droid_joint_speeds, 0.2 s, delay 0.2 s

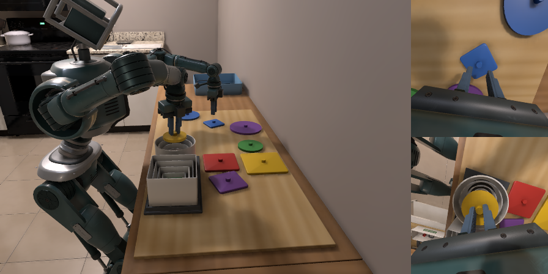R joints 119 20 -107 114 -61 68 -46, 331 -7 175, -10 11 -99, 76 65 0, 16. L joints 102 77 -109 94 92 -83 10, 429 465 85, 0 0 -100, 10 100 0, 32. Torso joints 323. Base. Camera 570 -1016 625, -11 90 -42, 99 12 0

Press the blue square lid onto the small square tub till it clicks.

[-0.18, -0.06, -0.18, 0.05, -0.26, -0.22, 0.08, 0.93, -0.03, -0.07, -0.36, -0.05, -0.01, 0.39, 0.01, 0.71, 0.006, 0.000, 0.000, 0.00]
